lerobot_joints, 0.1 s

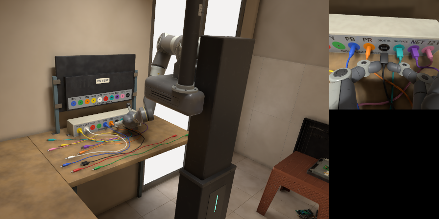R joints 29 85 16 111 8 -80 90, 624 -44 40, 85 1 -53, 1 -100 0, 12, tips 0 -18 159, 30 126 155, 0 17 161, -30 125 157. Torso joints 980. Base. Camera -623 775 675, 69 -65 -33, -66 -74 8
{"j1.pos": 28.6, "j2.pos": 85.4, "j3.pos": 15.9, "j4.pos": 111.4, "j5.pos": 7.9, "j6.pos": -80.4, "j7.pos": 89.7, "grip.pos": 8, "thumb_x.pos": 0.0, "thumb_y.pos": -18.3, "thumb_z.pos": 158.9, "index_x.pos": 30.3, "index_y.pos": 126.0, "index_z.pos": 155.2, "middle_x.pos": 0.0, "middle_y.pos": 16.6, "middle_z.pos": 161.0, "ring_x.pos": -30.3, "ring_y.pos": 124.9, "ring_z.pos": 156.6, "t1.pos": 980.3, "forward.pos": 0.0, "left.pos": 0.0, "turn_left.pos": 0.0}

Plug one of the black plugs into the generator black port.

{"j1.pos": 28.3, "j2.pos": 85.4, "j3.pos": 16.0, "j4.pos": 111.0, "j5.pos": 8.0, "j6.pos": -79.9, "j7.pos": 89.6, "grip.pos": 0, "thumb_x.pos": 0.0, "thumb_y.pos": 3.8, "thumb_z.pos": 143.1, "index_x.pos": 30.3, "index_y.pos": 126.3, "index_z.pos": 154.9, "middle_x.pos": 0.0, "middle_y.pos": -18.9, "middle_z.pos": 134.1, "ring_x.pos": -30.3, "ring_y.pos": 125.1, "ring_z.pos": 155.9, "t1.pos": 980.4, "forward.pos": 0.0, "left.pos": 0.0, "turn_left.pos": 0.0}
